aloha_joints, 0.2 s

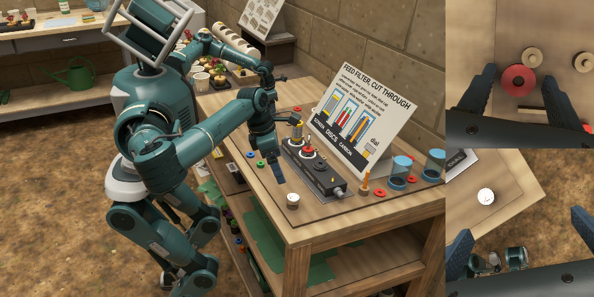R joints 140 66 -120 126 -82 81 56, 405 -267 238, 34 0 -94, 1 -100 0, 110. L joints 101 76 -117 100 -97 66 39, 448 442 26, 16 5 -99, 23 -97 -1, 53. Torso joints 335. Base. Camera 306 -1074 834, -5 83 -55, 100 3 -4
[1.757, 1.328, -2.042, 1.739, -1.693, 1.146, 0.676, 0.48, 2.438, 1.145, -2.092, 2.201, -1.427, 1.416, 0.983, 1.00, 0.335, 0.000, 0.000, 0.000]

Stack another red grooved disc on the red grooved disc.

[1.759, 1.329, -2.041, 1.740, -1.692, 1.149, 0.675, 0.26, 2.438, 1.145, -2.092, 2.202, -1.427, 1.416, 0.983, 1.00, 0.335, 0.000, 0.000, 0.000]
